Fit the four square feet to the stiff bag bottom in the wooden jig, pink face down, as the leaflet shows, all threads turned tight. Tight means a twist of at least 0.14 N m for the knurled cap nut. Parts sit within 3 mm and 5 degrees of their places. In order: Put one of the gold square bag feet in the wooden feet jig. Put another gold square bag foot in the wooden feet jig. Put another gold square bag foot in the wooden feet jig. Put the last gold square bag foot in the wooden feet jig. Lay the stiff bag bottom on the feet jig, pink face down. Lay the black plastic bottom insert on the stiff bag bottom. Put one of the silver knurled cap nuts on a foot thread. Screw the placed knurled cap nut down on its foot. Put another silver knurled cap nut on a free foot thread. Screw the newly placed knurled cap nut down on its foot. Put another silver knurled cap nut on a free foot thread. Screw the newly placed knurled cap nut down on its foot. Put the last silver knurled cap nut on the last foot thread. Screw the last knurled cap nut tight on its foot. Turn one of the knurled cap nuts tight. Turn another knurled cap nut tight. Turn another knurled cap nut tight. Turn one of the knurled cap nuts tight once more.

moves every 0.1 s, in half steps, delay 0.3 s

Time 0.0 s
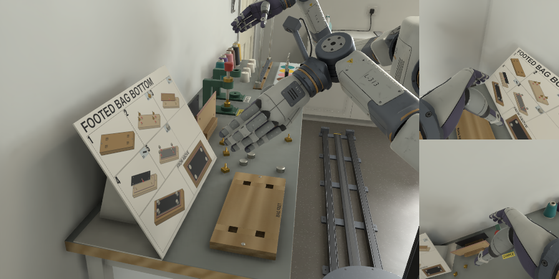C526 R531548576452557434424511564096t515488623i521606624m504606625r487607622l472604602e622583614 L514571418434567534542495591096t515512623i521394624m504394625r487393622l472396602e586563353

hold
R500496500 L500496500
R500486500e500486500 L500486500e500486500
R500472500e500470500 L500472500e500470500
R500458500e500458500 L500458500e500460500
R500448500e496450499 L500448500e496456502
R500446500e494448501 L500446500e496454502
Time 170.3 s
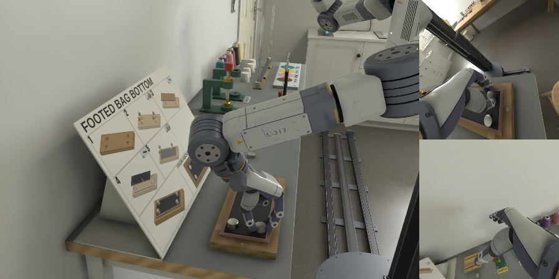C526 R528514598447557437429511570096t515488623i521606624m504606625r487607622l472604602e621547635 L526618399501600501404501472015t514468624i523439625m507438626r490457556l478458551e574541392

L498498499t501489497m499508497
Li500504499
hold
hold
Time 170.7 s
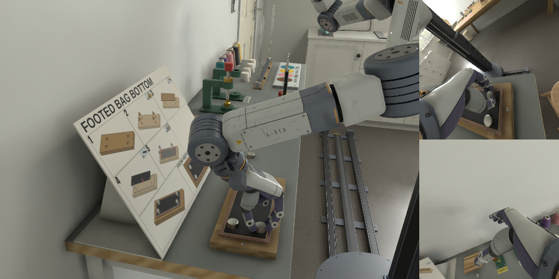C526 R528514598447557437429511570096t515488623i521606624m504606625r487607622l472604602e621547635 L526618399501600500404501472015t514468624i523439625m507438626r490457556l478458551e574541392

L500500500499496502500t500493498i499503499m500506498
L500500500499486502500t500498500i499501500m500502500
L500500500502446501500t500501500i500499500m500499500
L498500499502406501500t500503500i500496500m500497500e534502463
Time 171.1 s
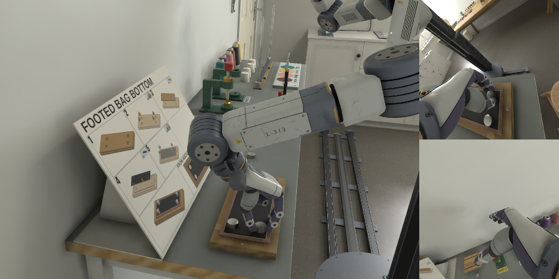C526 R527514598447557437429511570096t515488623i521606624m504606625r487607622l472604602e621547635 L525618399501600500404501472014t514468624i524439625m506438626r490457556l478458551e574541392

L500500497500386500500
L501500498500380500500t500502500
L503500500502380501500m500499500e588488425
L503498500502380501500
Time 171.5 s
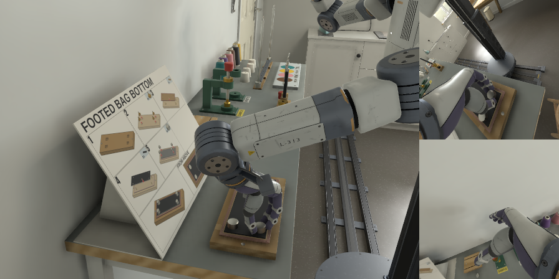C526 R527514598447557437429511570096t515488623i521606624m504606625r487607622l472604602e621547635 L525618399500600500427500432019t514470624i524436625m506435626r490457556l478458551e577542388

L503500500502378501500
L502500501502384501500
L502500501500398503500e572464460
L502500501500418503500m500499500r500501502l500501501
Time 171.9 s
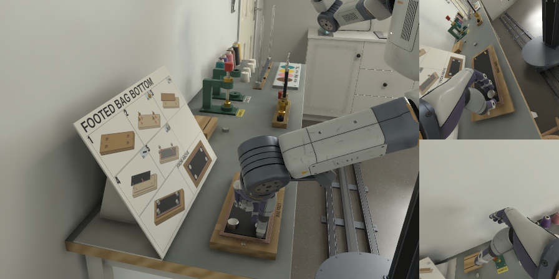C526 R528514598447557437429511570096t515488623i521606624m504606625r487607622l472604602e621547635 L526618399501600500504500400022t514471624i524434625m506434626r490457556l478458551e594540374

L502500501499428502500r500502504l500501503
L502500501500436500500t501501500i500499500m500499499r500501503
L500498503502444501500r500501507l501501506
L502500501502452501500t501502500r500501505l501501504
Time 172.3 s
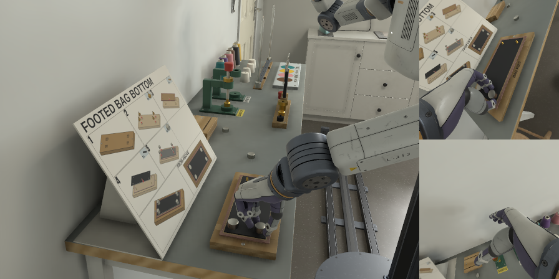C526 R528514598447557437429511570096t515488623i521606624m504606625r487607622l472604602e621547635 L526618399500600500567500426022t514471624i524434625m506433626r490458557l478459551e609533365

L502500501500454500500l500500503e505486497
L502502501501454498500r500500502l500500502
L499500502500450500500r500500502
L500502500500446500500r500500502l501501502
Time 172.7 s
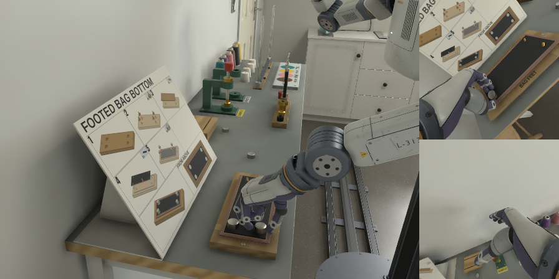C526 R528514598447557437429511570096t515488623i521606624m504606625r487607622l472604602e621547635 L526618399500600500590500456024t515473624i524434625m506433625r490460563l478460557e614530363

L497500500500444500500
L497498500500444500500
L497498500500434500500
L497500500500412500500e459518516
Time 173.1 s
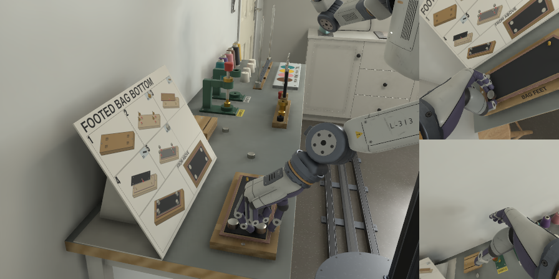C526 R527514598447557437429511570096t515488623i521606624m504606625r487607622l472604602e621547635 L526618400500600500599500486025t515473624i524434625m506433625r490460565l478461559e614529363

L497502500500390500500
L497500500499380502500
L499500502498378499500
L499500502498378499500e415536555
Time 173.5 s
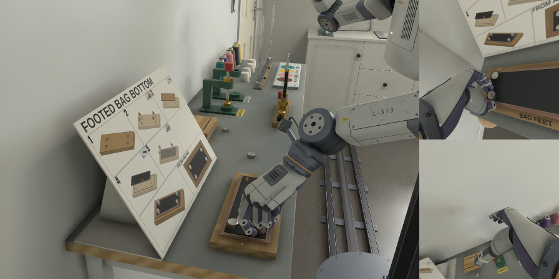C526 R528514598447557438429511570096t515488623i521606624m504606625r487607622l472604602e621547635 L526618400500600501590500544025t515473624i524434625m506433625r490460566l479461560e610533365

L500502500500380497500
L500502500500380497500
L502502501500394497500
L500500503500436497500
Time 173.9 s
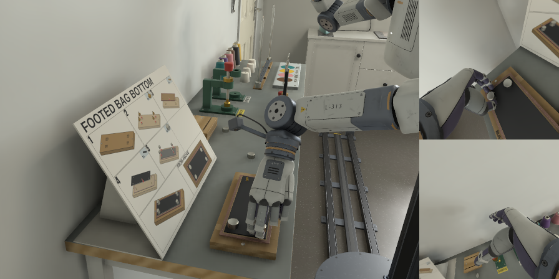C526 R528514598447557438429511570096t515488623i521606624m504606625r487607622l472604602e621547635 L525618399499600500524501597025t515473624i524434625m506433625r490460566l479461560e594540374

L502500501
hold
hold
L499500502500502500500t500499500i500501500m500502500
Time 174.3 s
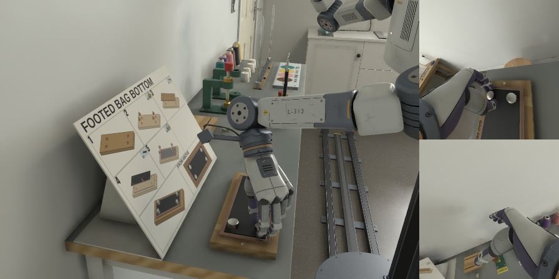C526 R527514598447557438429511570096t515488623i521606624m504606625r487607622l472604602e621547635 L525618400500600499464501593025t515473624i524434625m506433625r490460566l479461560e584547383

L497500500500506500500t500496500i500504500m500505500
L499500502502514501500
L500500500502526501500i500504500m500504500e511488486
L501500498500560500500t500497501m501500500
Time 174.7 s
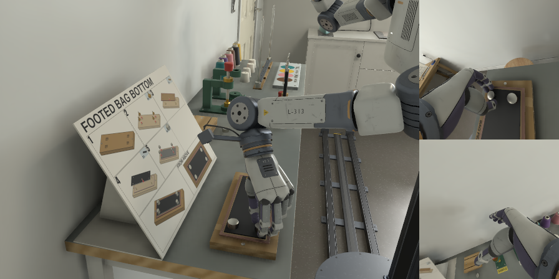C526 R528514598447557437429511570096t515488623i521606624m504606625r487607622l472604602e621547635 L525618400500600499465501594024t515473624i524434625m506434625r490460566l479461560e584547384

L501500498500596500500t500498500i500501500m500502499
L503500500500614500500t501493498i500502499m500504498r500500498l500500498e562462445
L503500500500618500500t500490497i499503499m499506498r500500497l501500497
L501500498500618500500t500490497
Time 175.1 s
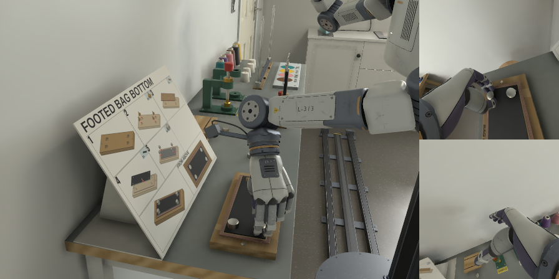C526 R527514598447557437429511570096t515488623i521606624m504606625r487607622l472604602e621547635 L525618400500600500487500599018t515470624i524438625m506437626r490460566l479461560e586544381

L501500498500618500500t499488496i499504499m500506498r500500497l501499497
L501500498502616501500t499487495i499505498m500507497r500500497
L502500497502612501500t498487495l500500498
L501498496502592501500t498486496i499506499m500509497r500500497l500500498e541466481
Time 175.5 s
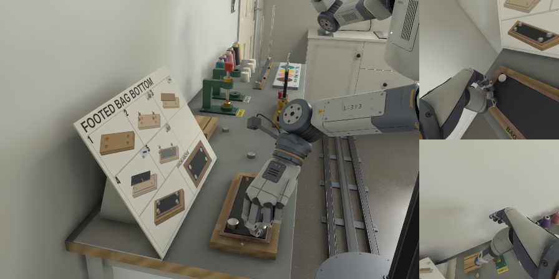C526 R528514598447557437429511570096t515488623i521606624m504606625r487607622l472604602e621547635 L525618400501600500565500576015t517468624i523439625m506438625r490460563l479461557e600537370

L500498497502568501500t498485496i500506499l500500498
L500498497502552501500r500499497l500499498
L500500497502550501500t497486495l500499498
L500500497500548500500t496490497i499503499m500507498
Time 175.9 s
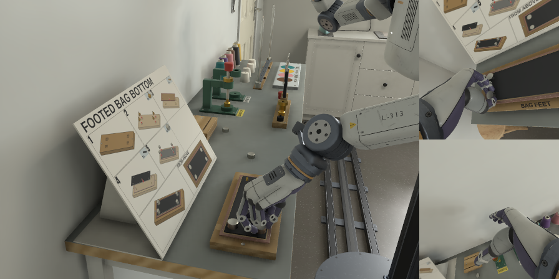C526 R528514598447557437429511570096t515488623i521606624m504606625r487607622l472604602e621547635 L526618400500600500600500504013t517467623i523440625m506438625r490460560l479460554e612531364

L498500496500548500500t496494498i499501499m500505498r500499498
L498500496500546500500t496495498l500499499
L498500496500544500500t496495498i500501500r499499499
L498500496500544500500r499498499
